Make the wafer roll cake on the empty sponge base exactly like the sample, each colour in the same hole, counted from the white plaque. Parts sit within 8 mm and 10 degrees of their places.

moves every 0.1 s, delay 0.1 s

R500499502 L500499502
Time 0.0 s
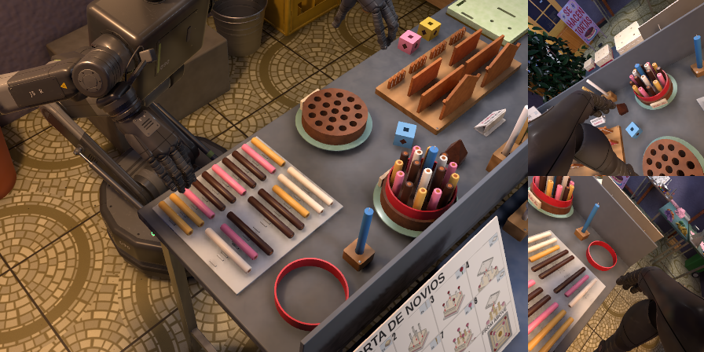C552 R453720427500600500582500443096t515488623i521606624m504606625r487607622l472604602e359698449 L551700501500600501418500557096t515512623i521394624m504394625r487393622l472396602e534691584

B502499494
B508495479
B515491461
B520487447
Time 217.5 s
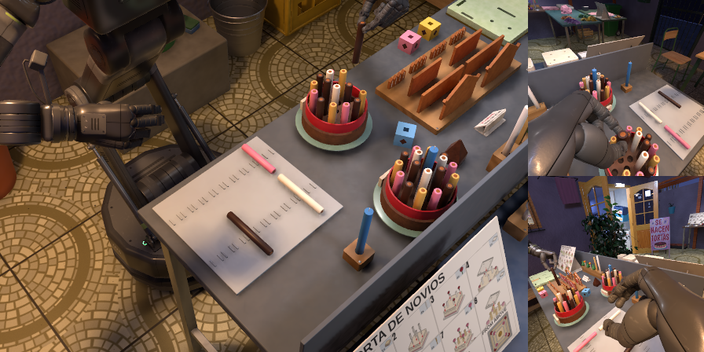C552 R447694436547561564588472462024t515527624i523566626m507566625r490540566l479539560e343706449 L558711520442578475460500592004t514469624i516445625m507455563r490457556l478458551e539690622

hold
hold
Lt502489497i502510496l501501502
hold
hold
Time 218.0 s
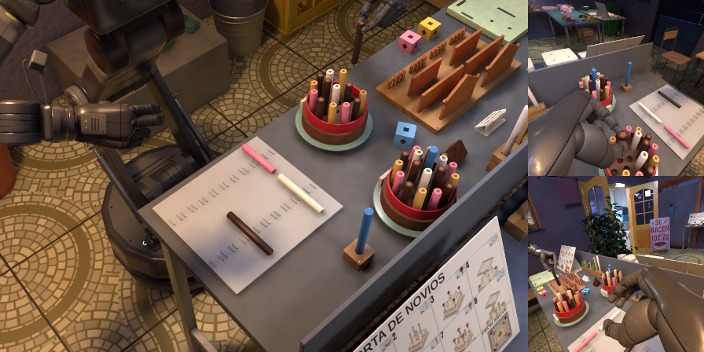C552 R447694436547561564588472462024t515527624i523566626m507566625r490540566l479539560e343706449 L557711520442578475460500592004t514468624i516445625m507455563r490457556l478459551e539690622

Ll501501501
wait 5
L500505499502500499500
L500512498504500498500
L500522497507500497500
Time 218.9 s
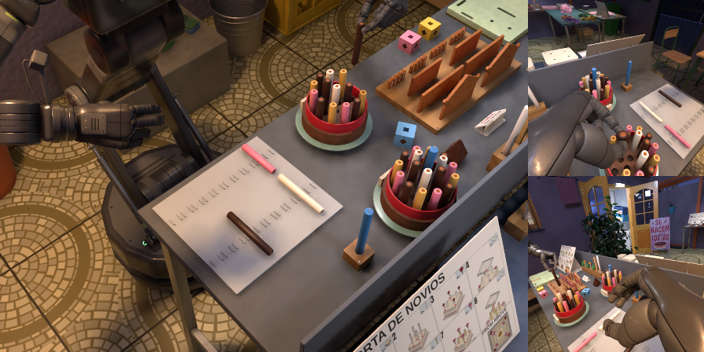C552 R447694436547561564588472462024t515527624i523566626m507566625r490540566l479539560e343706449 L557712520443578475460500592003t514468624i517445625m507455563r490457556l479460552e539690622

L500530496508500496500
L500538497
L500542499
L500541501
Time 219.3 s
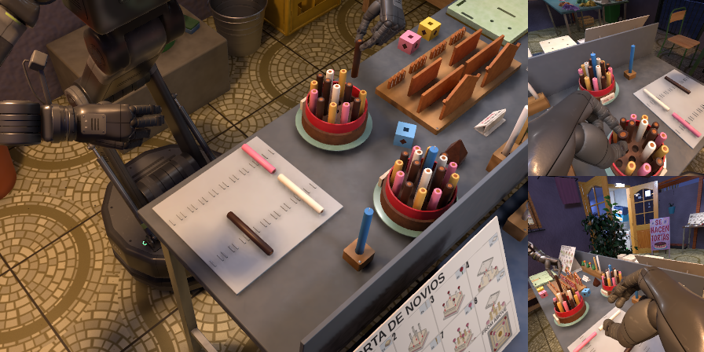C552 R447694436547561564588472462024t515527624i523566626m507566625r490540566l479539560e343706449 L557723519446582482460494592003t515468624i517445625m507455563r490457556l479460552e539692619

L501535501
L501527501e499504499
L501521501e499503499
L501515501
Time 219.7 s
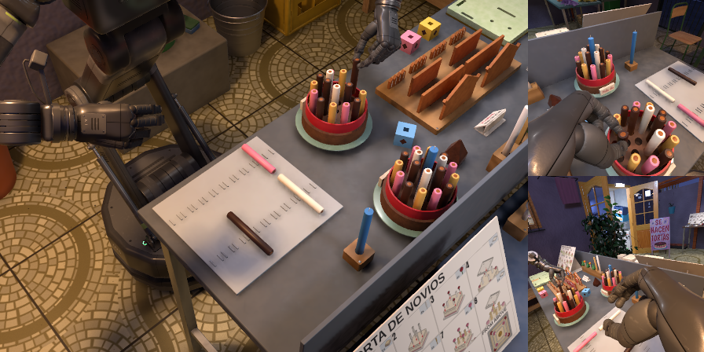C552 R447694436547561564588472462024t515527624i523566626m507566625r490540566l479539560e343706449 L558737519446582482460493592003t515468624i517445625m507455563r490457556l479460552e538696619

L500512501
L499510500
L499510500
L500511500
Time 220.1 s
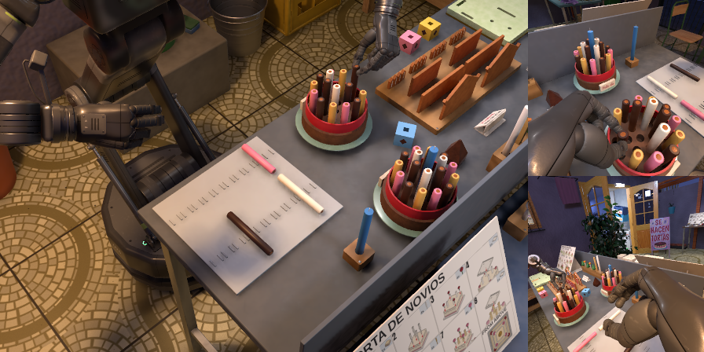C552 R447694436547561564588472462024t515527624i523566626m507566625r490540566l479539560e342705449 L558742520446582482460494592003t515468624i517445625m507455563r490457556l479460552e538698619

L500513501
L500514501
L499514501
L500508500
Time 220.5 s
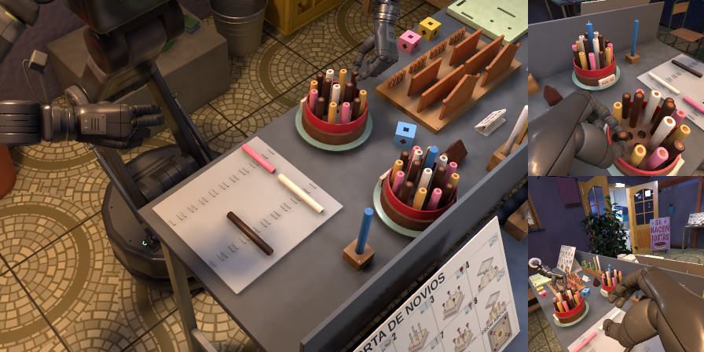C552 R447694436547561564588472462024t515527624i523566626m507566625r490540566l479539560e342705449 L558748520446582482460494592003t515468624i517445625m507455563r490457556l479460552e537700618

hold
L500500500
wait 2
Lt501494498i501505498
L499498500t499500500i500500501
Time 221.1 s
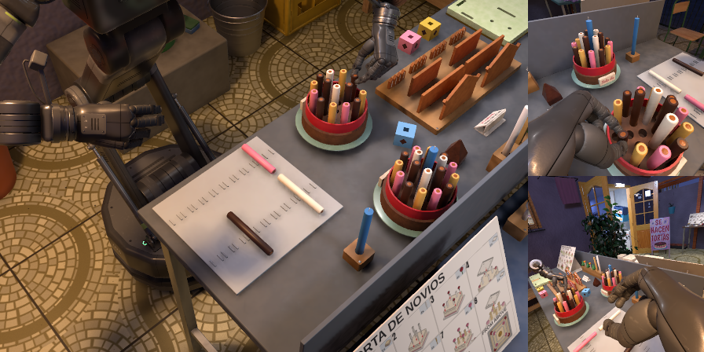C552 R447694436547561564588472462024t515527624i523566626m507566625r490540566l479539560e342705449 L558750520446582482460494592003t515468624i517445625m507455563r490457556l479460552e537701618

Lt500501500i500499500
Lt500502500i500499499
Lt501502500i500499499
L500498501t501502500i500498500
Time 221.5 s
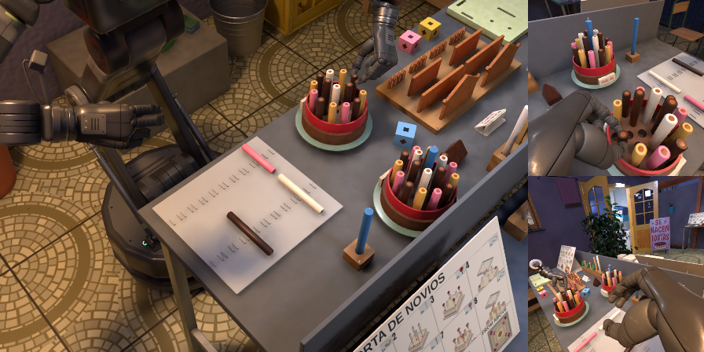C552 R447694436547561564588472462024t515527624i523566626m507566625r490540566l479539560e342705449 L558750520446582482460494592006t514471624i517443625m507455563r490457556l479460552e537700618

L500490501t500504500i499496500
L499481500t500503500
L497473498500501498500t500501500i499494500m500500503r500500503l500500502
L492471497499503495500t500498500m500501507r500502506l501502503
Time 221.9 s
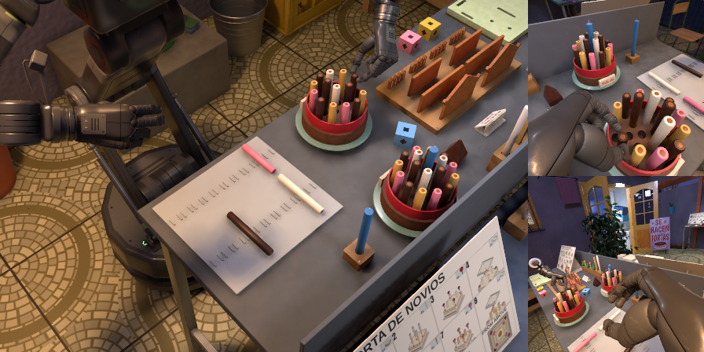C552 R447694436547561564588472462024t515527624i523566626m507566625r490540566l479539560e342705449 L558747520446582482460494591012t514474624i516440625m507455563r490457556l479460552e537699618

L484472493498507490500i499496500m500501504r500504505l500501505
L475474489497510486500m500502505r500502505
L467477486495513481500m499501504r500500503l500499503
L461481485494515478500m499501504r500499503l501500502
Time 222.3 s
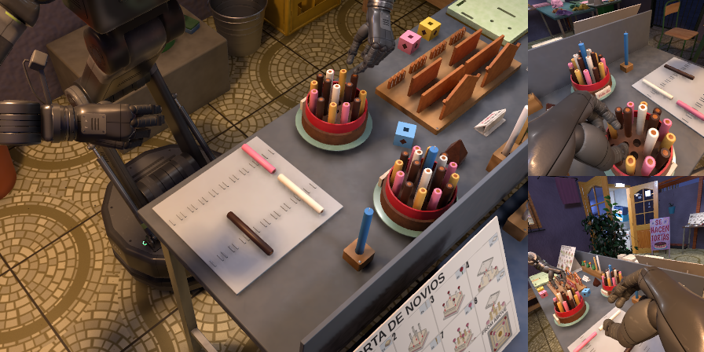C552 R447694436547561564588472462024t515527624i523566626m507566625r490540566l479539560e342705449 L553737517454588484467500594012t515472624i515435625m507456569r490460562l478462557e538696620

L459486483494516477500r500500502l501500502
L458491483494516476500m500500502
L458497483494517476500m500499502r500501501
L458503483494517476500e503506490
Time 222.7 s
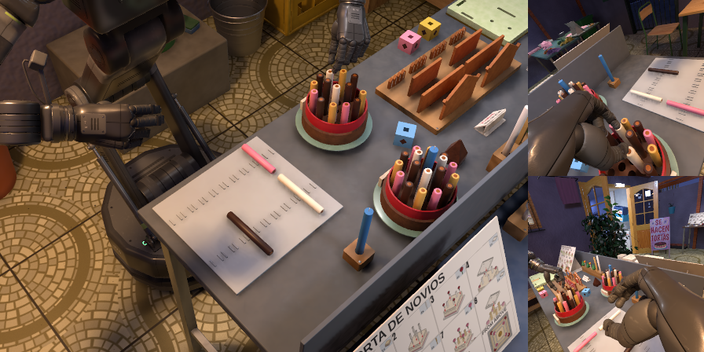C552 R447694436547561564588472462024t515527624i523566626m507566625r490540566l479539560e343705449 L539731511479596484489514598011t515472624i515434625m506457573r490459565l479461560e538695620

L459509483494516476500r500500501
L459513483494516476500
L459519484494516476500
L459524485494517476500
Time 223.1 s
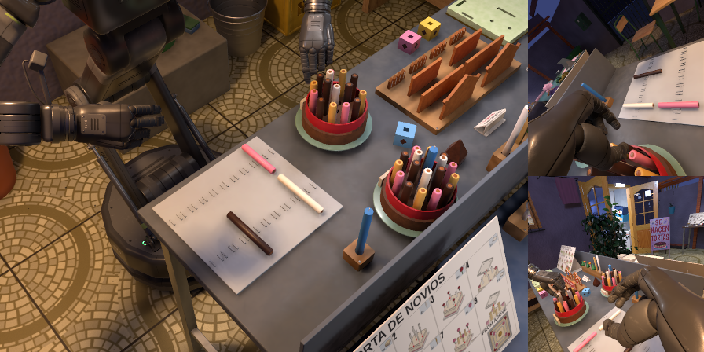C552 R447694436547561564588472462024t515527624i523566626m507566625r490540566l479539560e343706449 L524734504507597477516521596012t515472624i515434625m506457574r490460566l479461560e539699615

L460530485494516476500
L461534485494516476500
L461540485494516476500
L462543485494516476500
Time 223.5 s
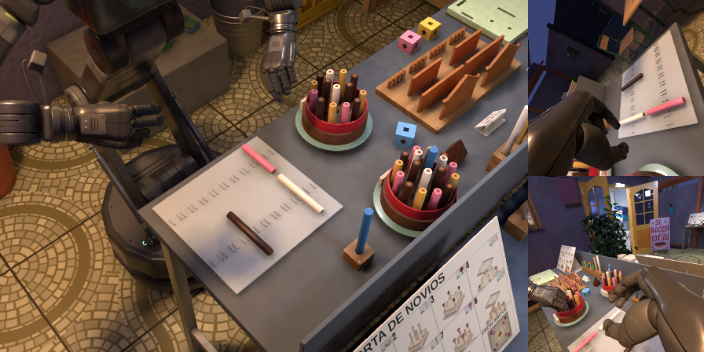C552 R447694436547561564588472462024t515527624i523566626m507566625r490540566l479539560e343706449 L509745498531589466543519588012t515472624i515434625m506457574r490460566l479461560e536711607

L463545486494516477500
L465543487494515478500
L471538489495513481500
L477532491496510485500
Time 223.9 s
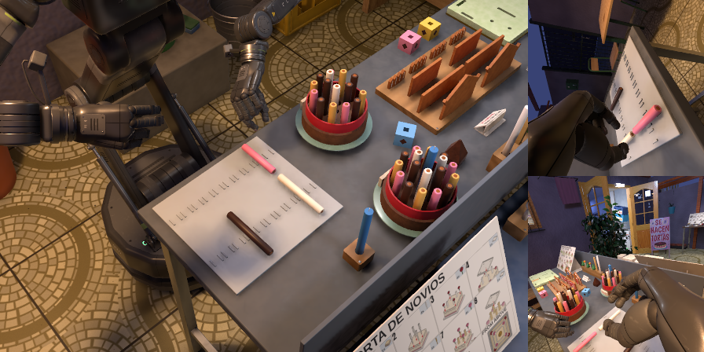C552 R447694436547561564588472462024t515527624i523566626m507566625r490540566l479539560e343706449 L495761492547574451565509575012t515472624i515434625m506457574r490460566l479461560e528726600

L484525494497507490500
L490519497498504494500
L496510499499502497500
L499504500
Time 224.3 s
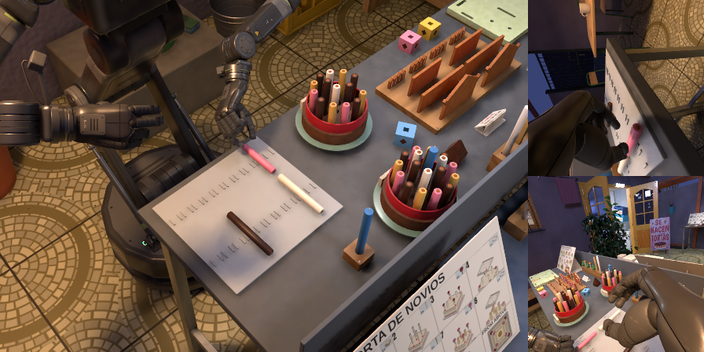C552 R446694436547561564588472462024t515527624i523566626m507566625r490540566l479539560e343706449 L488771488552563443573501568012t515472624i515434625m506457574r490460566l479461560e521733598

hold
hold
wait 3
L502499501
hold
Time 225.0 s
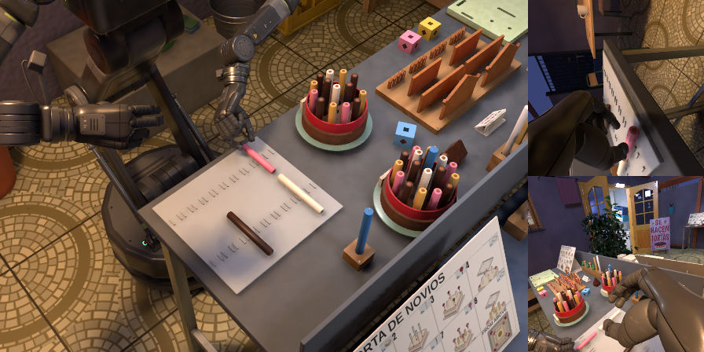C552 R446694436547561564588472462024t515527624i523566626m507566625r490540566l479539560e343706449 L488772488552563443574500568012t515472624i515434625m506457574r490460566l479461560e521734598

L502499501
hold
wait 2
L501504501
L501508501
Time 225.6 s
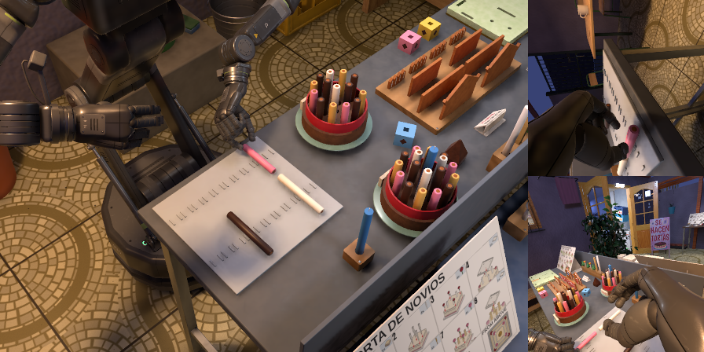C552 R446694436547561564588472462024t515527624i523566626m507566625r490540566l479539560e343706449 L488772488552563443574500568012t515472624i515434625m506457574r490460566l479461560e521734598

L500511501
L500510501
L500507501
hold
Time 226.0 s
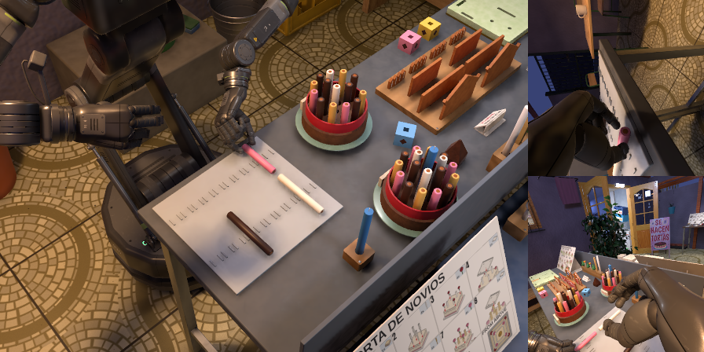C552 R446694436547561564588472462024t515527624i523566626m507566625r490540566l479539560e343706449 L488776488553563443574500568012t515472624i515434625m506457574r490460566l479461560e520735599

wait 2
L501500501t501496500i500504500
hold
L501501501
Lt500497500i500504500
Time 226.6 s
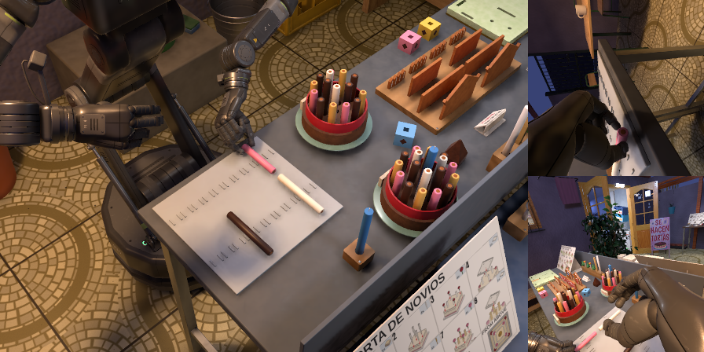C552 R446694436547561564588472462024t515527624i523566626m507566625r490540566l479539560e343706449 L488777489552563443574500568008t515469624i515437625m506457574r490460566l479461560e519735599

Lt500497500i500504500
Lt500501500i500501500
Lt500497499i500503499m500500499r500500499l500500499
L501498500t501492497i501507497m500500497r500500497l500500498
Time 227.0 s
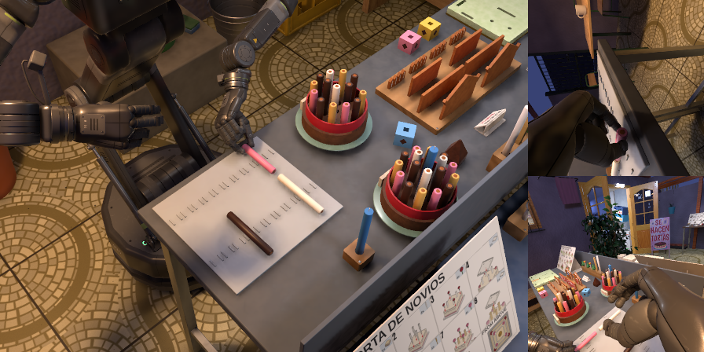C552 R446694436547561564588472462024t515527624i523566626m507566625r490540566l479539560e343706449 L488777489552563443574500568006t515468624i515439626m506457574r490460566l479461560e519735599

L501491500t501489497i501510497l501500497
L502482501500499501500m500500497r500500497
L505475502499497503500m500500497r500500497l501499497
L510471504497494506500t501490497i502509497m500500497
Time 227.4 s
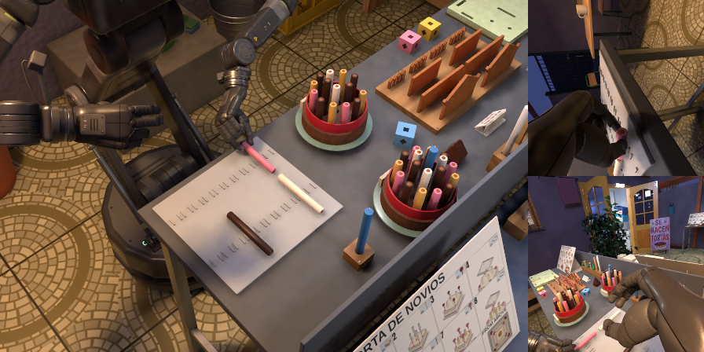C552 R446694436547561564588472462024t515527624i523566626m507566625r490540566l479539560e343706449 L488774488552563443573500568003t515466624i516440625m506456571r490460563l479461557e520734599

L517465506495489510500i502509497m500500497r500500497l500500498
L522461508494485514500m500500497r500500497l500500498e504491516
L526457509492482517500e503491518
L528455510491480519500i501509497m500500497r500499497l500499498
